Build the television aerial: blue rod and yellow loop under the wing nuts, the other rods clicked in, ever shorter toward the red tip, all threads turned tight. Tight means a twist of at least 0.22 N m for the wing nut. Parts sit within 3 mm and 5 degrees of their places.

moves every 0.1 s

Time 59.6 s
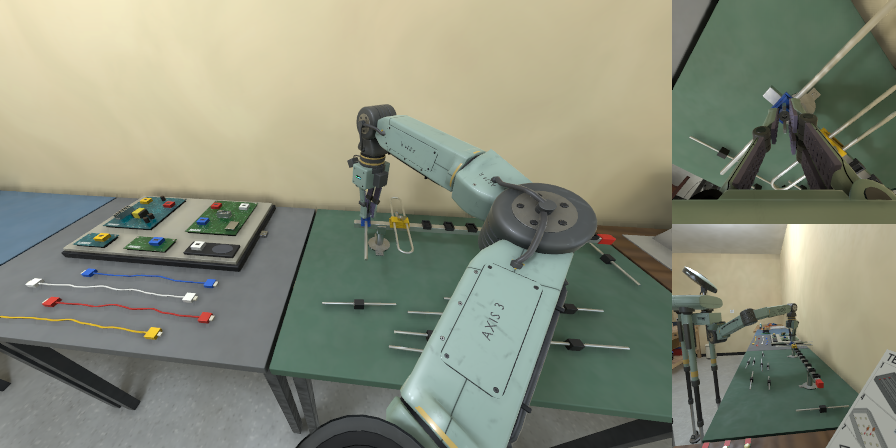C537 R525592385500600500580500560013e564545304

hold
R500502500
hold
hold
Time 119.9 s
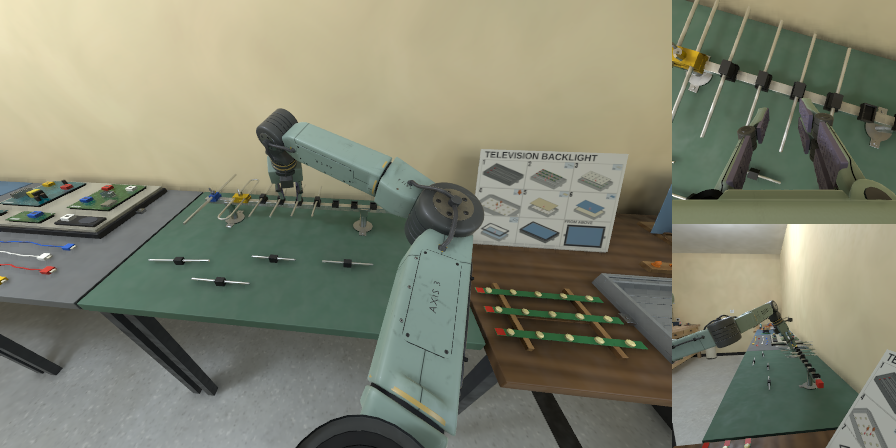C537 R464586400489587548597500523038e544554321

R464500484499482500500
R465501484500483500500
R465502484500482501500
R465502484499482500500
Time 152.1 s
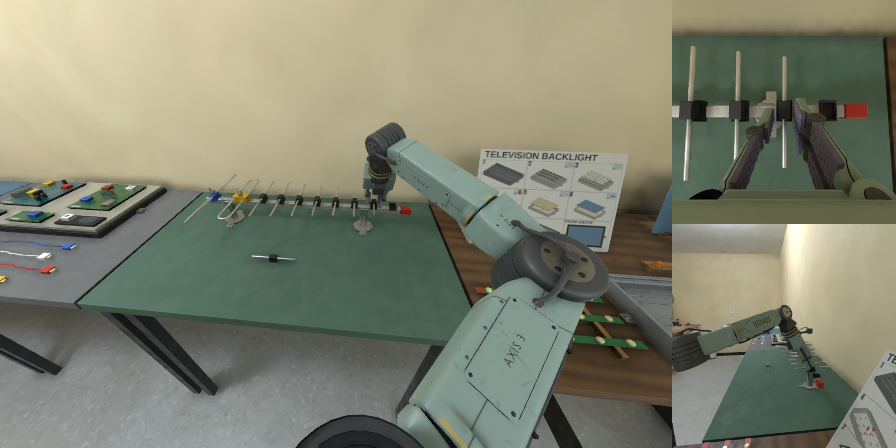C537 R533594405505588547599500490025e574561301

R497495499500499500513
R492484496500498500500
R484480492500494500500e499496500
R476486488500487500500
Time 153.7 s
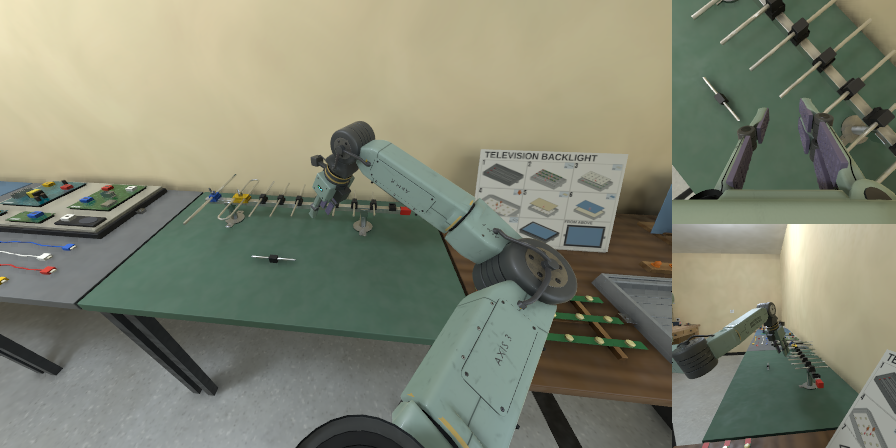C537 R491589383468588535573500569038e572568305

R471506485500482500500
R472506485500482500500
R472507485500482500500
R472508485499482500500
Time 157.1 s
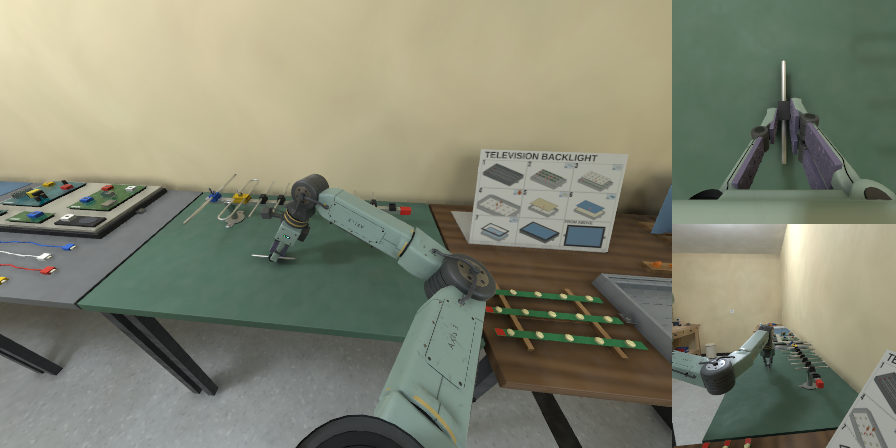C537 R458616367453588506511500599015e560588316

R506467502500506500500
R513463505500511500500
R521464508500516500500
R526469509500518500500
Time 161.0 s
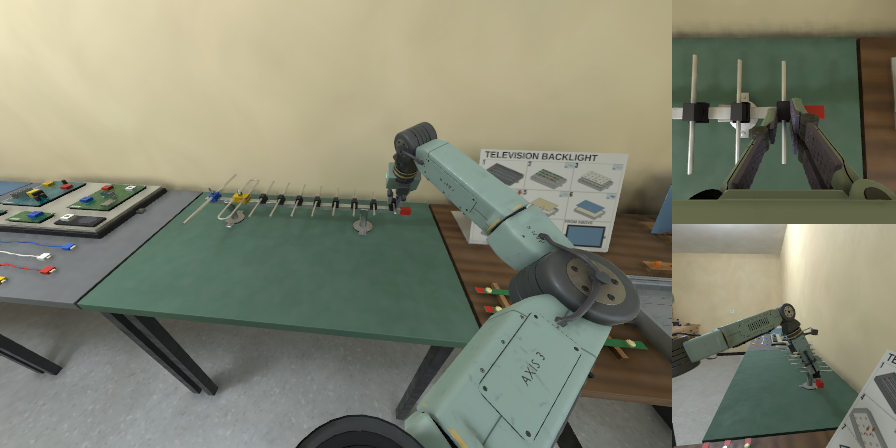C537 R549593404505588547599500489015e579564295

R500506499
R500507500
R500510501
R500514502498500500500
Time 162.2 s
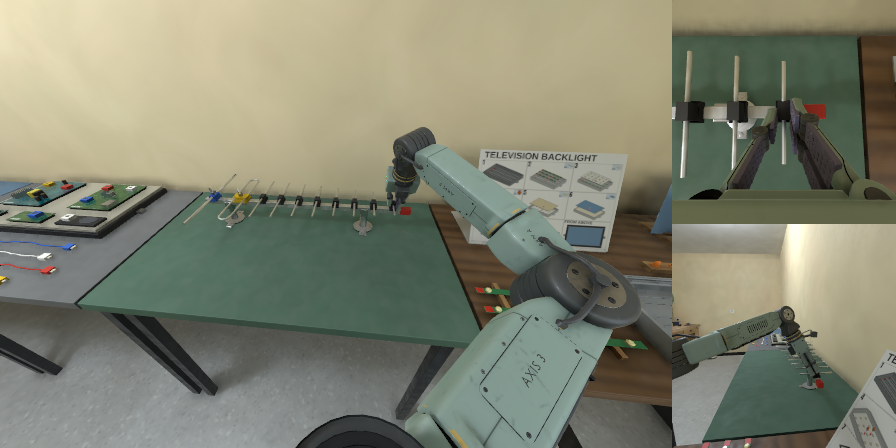C537 R549595404506588548599500489015e580565294

R499497500
R499496500
hold
hold
R499496499501500500510
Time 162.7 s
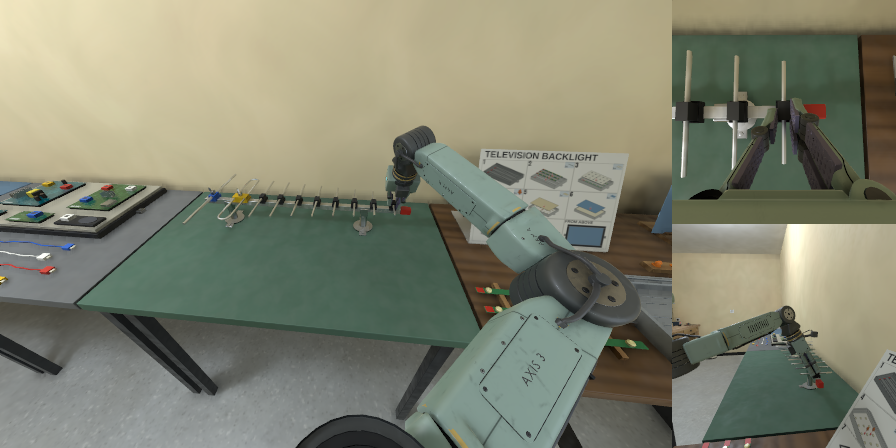C537 R549595404506588547599500489015e580564294

hold
hold
hold
hold
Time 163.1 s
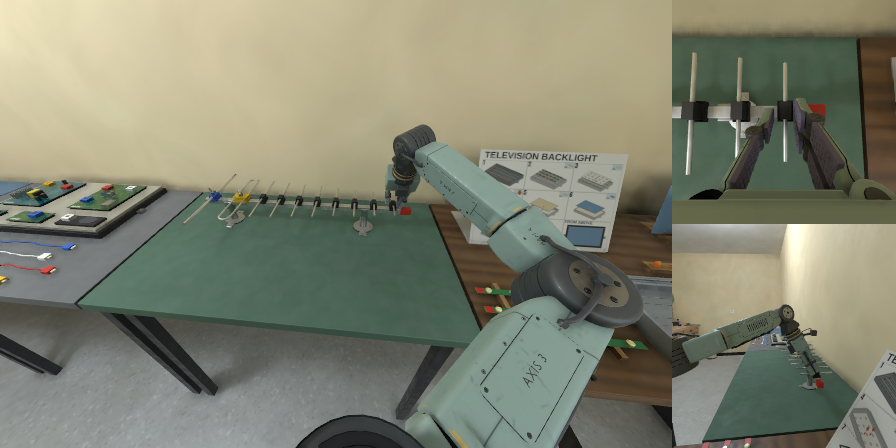C537 R549594404506588548599500489025e580564294

hold
R501494500
R500483499
R499473492
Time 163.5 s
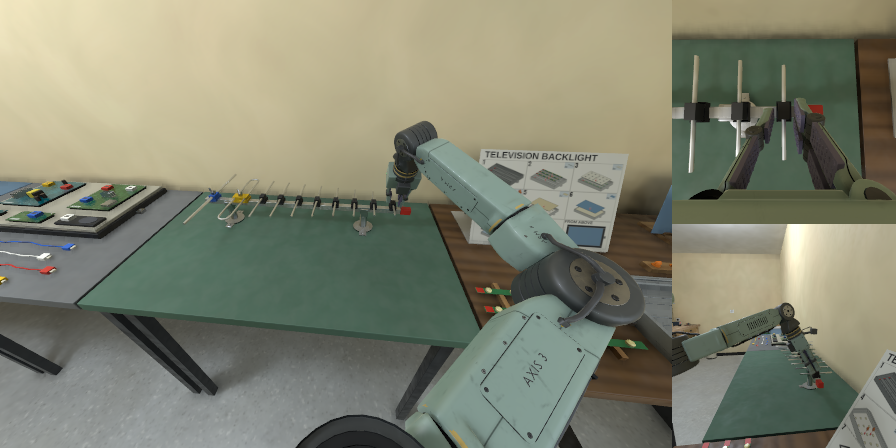C537 R549591403505588548599500489025e579562294

R498466481
R498466471501500500535e508488482
R497471466
R496476462501500500500
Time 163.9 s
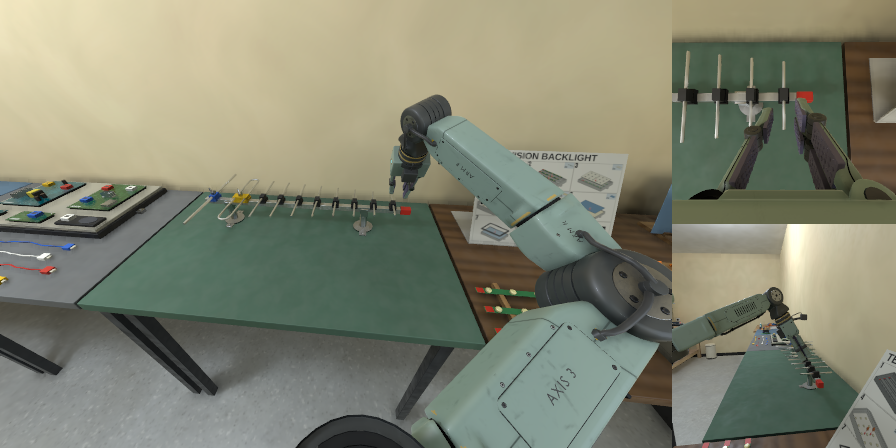C537 R548578394506587549599500489028e582557287

R496479459
R497485461
R497493468500500500500
R498500480
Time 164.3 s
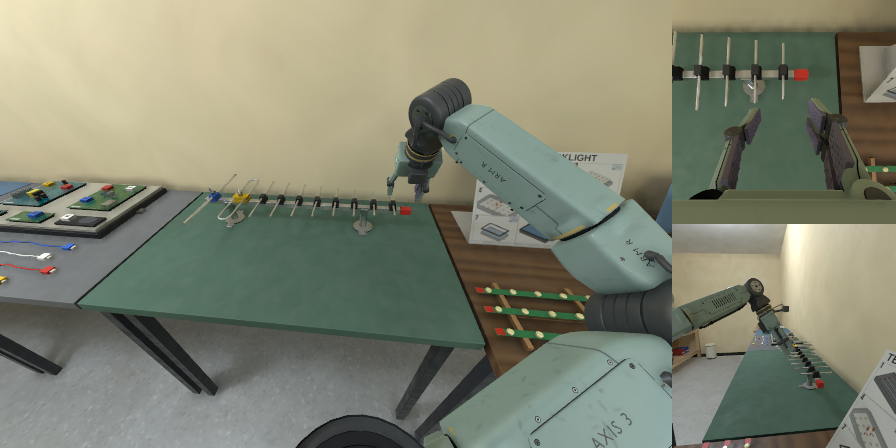C537 R546570376506586550599499489060e587554276

R499501491
hold
hold
R500501500
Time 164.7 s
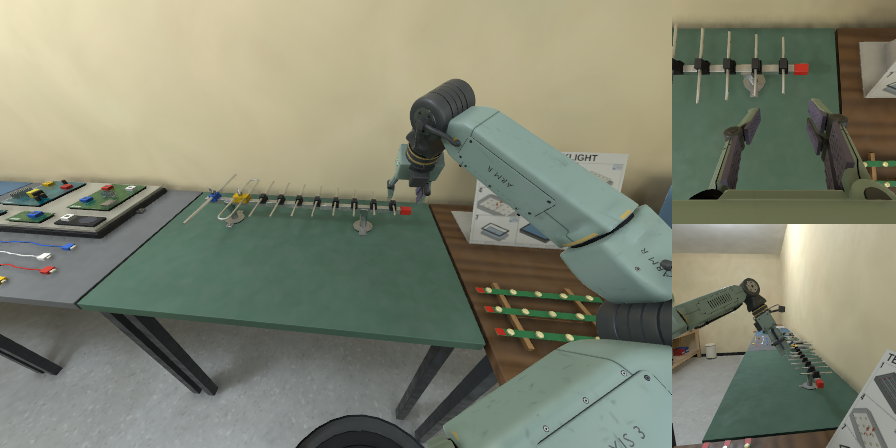C537 R546570374506586550599500489060e588554274

hold
hold
hold
hold
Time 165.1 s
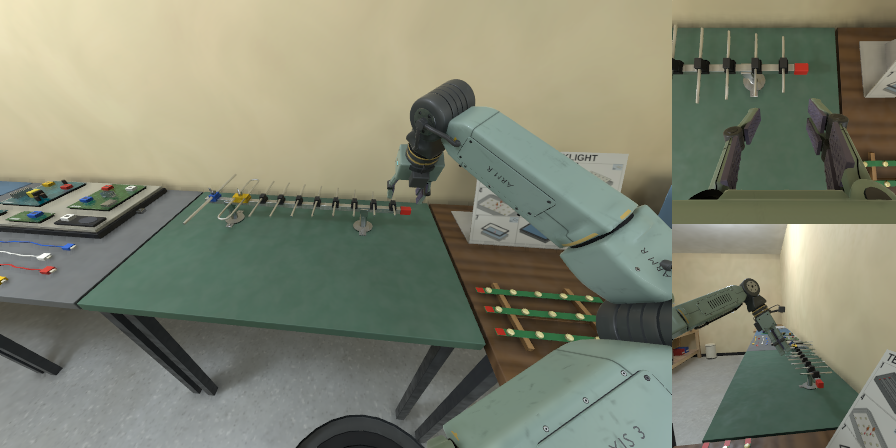C537 R546571374506586550599500489060e588554274

hold
hold
hold
hold
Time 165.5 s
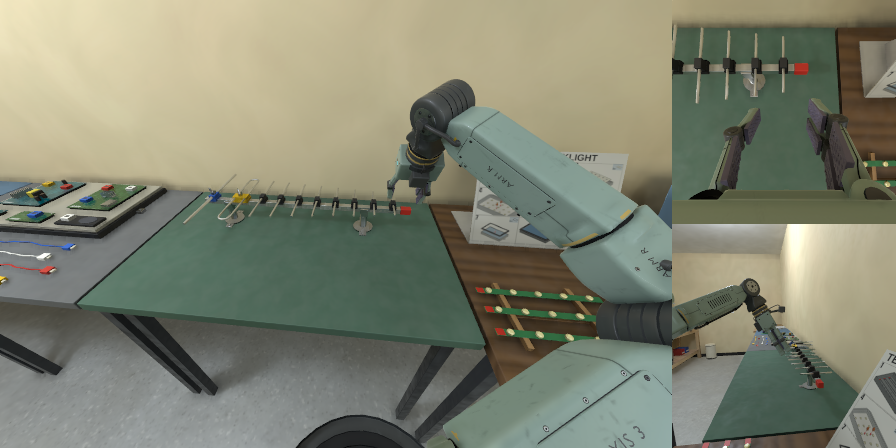C537 R546571374506586550599500489060e588554274

done
